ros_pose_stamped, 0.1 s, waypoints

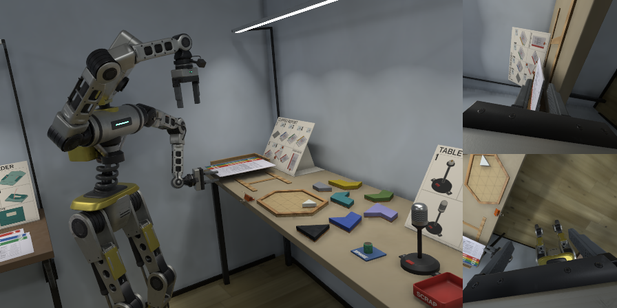R 401 38 491, 0 0 -100, 0 -100 0, 110. L 189 565 49, 71 70 -3, -3 -2 -100, 32. Base. Camera 1145 -1191 599, -43 88 -22, 90 41 -11
right_pose: {position: {x: 0.4012, y: 0.0384, z: 0.4911}, orientation: {x: -1.000, y: 0.000, z: 0.000, w: 0.000}}
right_gripper: {position: 0.1100}
left_pose: {position: {x: 0.1888, y: 0.5646, z: 0.0491}, orientation: {x: -0.662, y: 0.280, z: -0.268, w: 0.642}}
left_gripper: {position: 0.0316}
base: {forward: 0.0000, left: 0.0000, turn_left: 0.000}

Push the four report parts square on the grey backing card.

right_pose: {position: {x: 0.4013, y: 0.0383, z: 0.4916}, orientation: {x: -1.000, y: 0.000, z: 0.000, w: 0.000}}
left_pose: {position: {x: 0.1838, y: 0.5513, z: 0.0791}, orientation: {x: -0.721, y: 0.305, z: -0.240, w: 0.574}}
left_gripper: {position: 0.0551}
base: {forward: 0.0002, left: -0.0002, turn_left: 0.000}
